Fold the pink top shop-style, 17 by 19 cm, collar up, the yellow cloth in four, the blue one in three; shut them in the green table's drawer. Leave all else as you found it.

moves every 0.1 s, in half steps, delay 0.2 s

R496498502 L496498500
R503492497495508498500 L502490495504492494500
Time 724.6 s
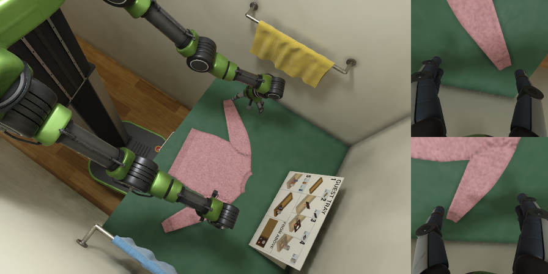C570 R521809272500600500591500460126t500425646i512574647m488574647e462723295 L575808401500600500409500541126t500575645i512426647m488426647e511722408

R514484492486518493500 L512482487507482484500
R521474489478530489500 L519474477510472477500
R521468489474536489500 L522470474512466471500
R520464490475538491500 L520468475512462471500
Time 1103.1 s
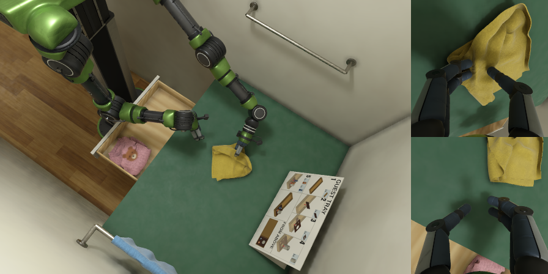C570 R517822367540590482513475404030t500476646i512522647m488523647e417792383 L566836349485593466461463416026t500522645i512479647m488479647e523747430

L485496489e503482486
L490496496
hold
hold
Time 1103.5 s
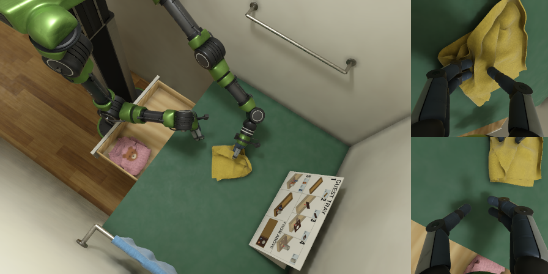C570 R517822367540590482513475404030t500476646i512522647m488523647e417791383 L563836346485593466461463416026t500522645i512479647m488479647e522746428

hold
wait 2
Le505488496
Le513474490
Le516466487
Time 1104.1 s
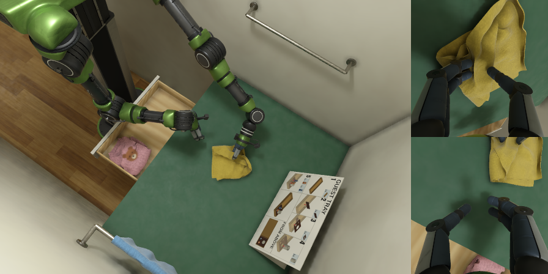C570 R517822367540590482513475404030t500476646i512522647m488523647e417792383 L563836345485593466461463416026t500522645i512479647m488479647e522745428

Le515474490
Le510488494
Le506498498
hold
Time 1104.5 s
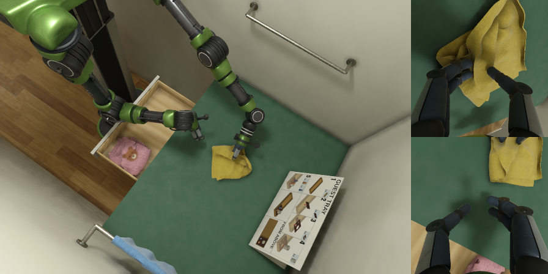C570 R517822367540590482513475404030t500476646i512522647m488523647e417792383 L563836345485593466461463416026t500522645i512479647m488479647e524740426

hold
hold
hold
L498498501
L502498499500498500500e494522507
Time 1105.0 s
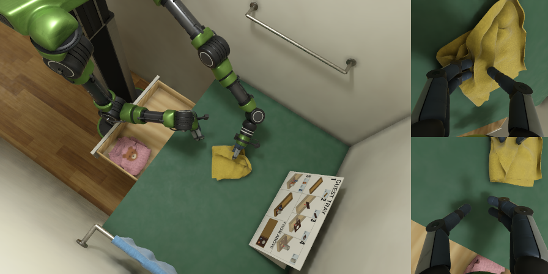C570 R517822367540590482513475404030t500476646i512522647m488523647e418793382 L563835345485593466461463416026t500522645i512479647m488479647e525739425

L504498498e489530509
L510494498501496497500e486538512
L512494497500496496500i500500499e477548518
L513492499500494496500e470558523
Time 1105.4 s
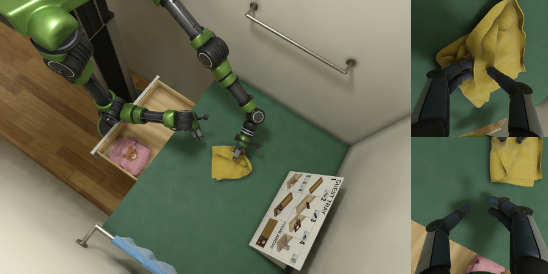C570 R517822367540590482513475404030t500476646i512522647m488523647e418793382 L564836345485593466462463415026t500522645i512479647m488479647e524742426

L511488500500492494500e467566526
L508484503500490494500
L506478509501490493500
L503474512499488492500
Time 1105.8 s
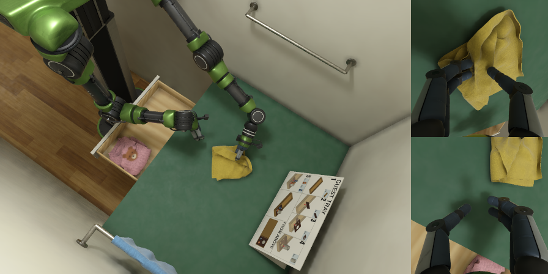C570 R517822367540590482513475404030t500476646i512522647m488523647e418793382 L567835344489594466464465414026t500522645i512479646m488479647e520751429

L499470513499488492500
L496468517500488494500
L494466517500488494500
L490468519498488494500
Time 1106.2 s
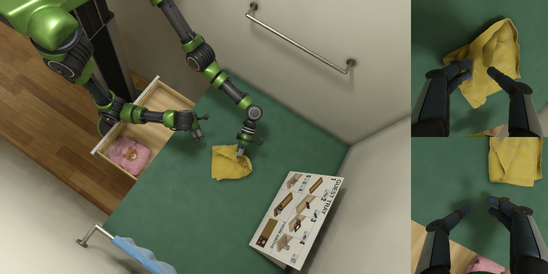C570 R517822367540590482513475404030t500476646i512522647m488523647e418793382 L568832345494594466467466412026t500522645i512479646m488479647e513763435

L490472517498490496500
L491478515498494496500
L493484509499496498500
hold
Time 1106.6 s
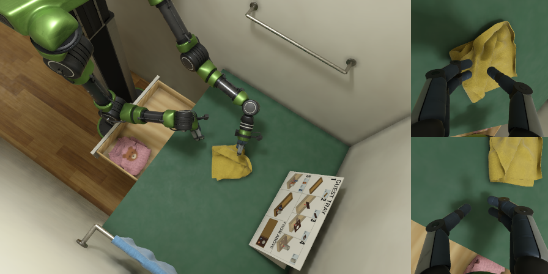C570 R517822367540590482513475404030t500476646i512522647m488523647e418793382 L567826349500594465473466410026t500522645i512479646m488479647e507771440

hold
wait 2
L499500503499498498500
R496498502502500499500 L497504503497496499500
R496500502 L496510506497492497500
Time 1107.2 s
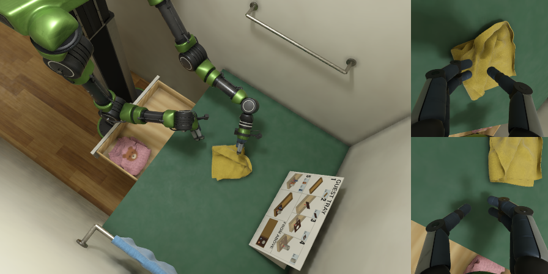C570 R517822367540590482513475404030t500476646i512522647m488523647e418793382 L566825349501594465474466410026t500522645i512479646m488479647e505773442

R494500502501500497500 L496514506496490495500
R494500502 L496520506495488493500
R493500503500498496500 L496520506493488494500
R493502503500498496500 L495522504493488494500
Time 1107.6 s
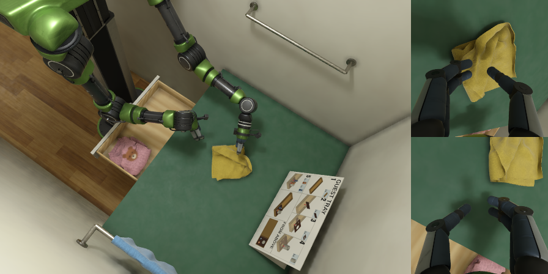C570 R517822367541590483513476404030t500476646i512522647m488523647e417793382 L566826350503593464477465409026t500522645i512479646m488479647e503775443

R493502503500498494500 L494524502494490496500
R493502503501498493500 L493524499497492497500
R491502504501500493500 L491524495
R491502504501500493500 L493520492
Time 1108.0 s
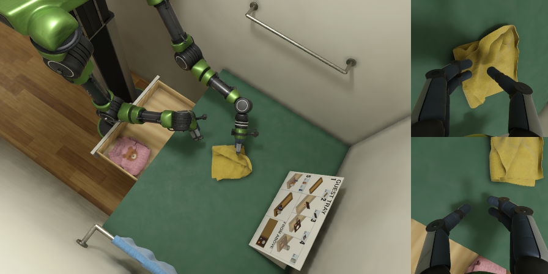C570 R516822368542589484513476404030t500476646i512522647m488523647e415794383 L566830350508592461481463409026t500522645i512479646m488479647e500778446

R491502504500498494500 L495514493
R491502504500498494500 L496508495
R491502504500498496500 L496504495
R491502504502498495500 L493500492
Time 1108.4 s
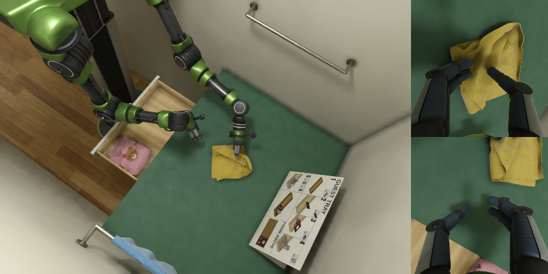C570 R515823368546587484513476404030t500476646i512522647m488523647e412794384 L565834349510591461483462409026t500522645i512479646m488479647e499778445

R491502504501498493500 L491498489
R491502504 L488498486
R491502504501500493500 L484498483
R491502504501498493500 L484498481
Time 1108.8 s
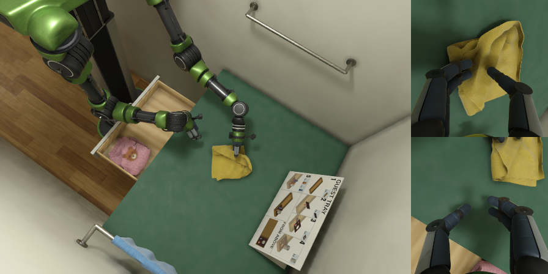C570 R514823369549586486513476404030t500476646i512522647m488523647e409794385 L564835348510591461483462409026t500522645i512479646m488479647e499778445

R491502504 L484498481
R491502504500498494500 L485498480
R491502504500498494500 L485500480
R491502504501498493500 L485500478
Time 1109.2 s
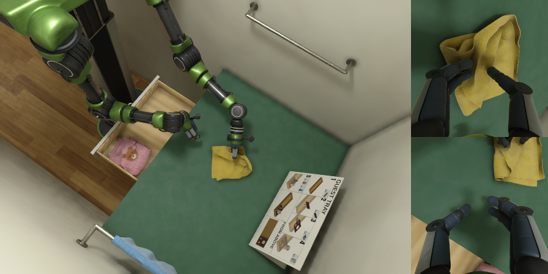C570 R512824369552584486513476404030t500476646i512522647m488523647e406794386 L562835345510591461483463409026t500522645i512479646m488479647e498777443

R491502504 L485498478
R491502504502500495500 L485498478
R491502506500500494500 L484498481
R491502506500498494500 L484498481
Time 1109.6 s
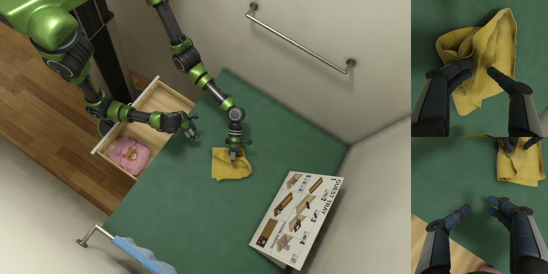C570 R511824370555582487513476404030t500476646i512522647m488523647e403794386 L560835341510591461483463409026t500522645i512479646m488479647e498777441

R491502504500498494500 L484498481
R491502504502498495500 L485498480
R493502503502498495500 L485498480
R493502503 L486498482
